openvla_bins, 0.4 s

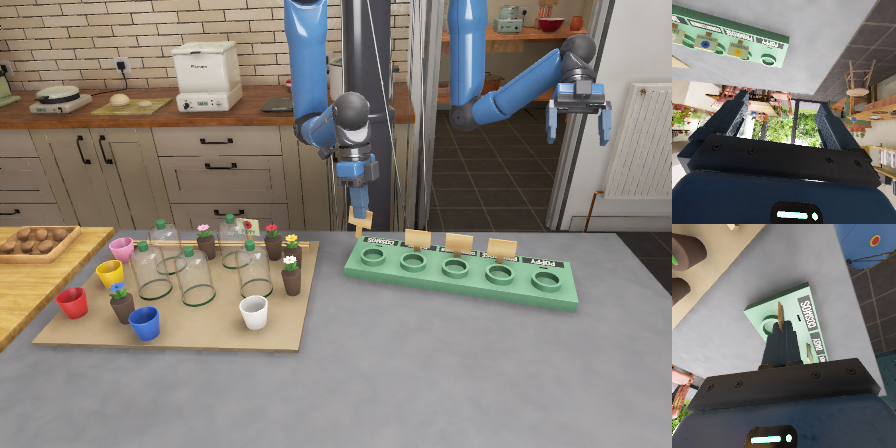R 56 -26 1011, 11 93 35, 50 -36 79, 2. L 526 -189 984, -15 95 -29, 97 9 -23, 94. Base. Camera 1487, -4 -87 -50

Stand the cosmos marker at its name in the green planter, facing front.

156 136 129 137 102 96 0 128 128 128 128 128 128 255 128 128 128
